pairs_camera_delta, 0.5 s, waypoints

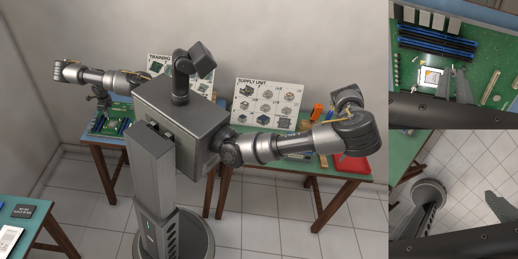R 539 84 1141, -5 69 73, 74 51 -43, 110. L -535 -93 1730, -4 69 73, 13 -72 69, 11. Base. Camera 2129, 4 -69 -73

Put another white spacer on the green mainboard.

R: position x=+0 y=+0 z=+0 | L: position x=+0 y=+6 z=+6 grip=-3 | base forward=+0 left=+0 turn_left=+0.0
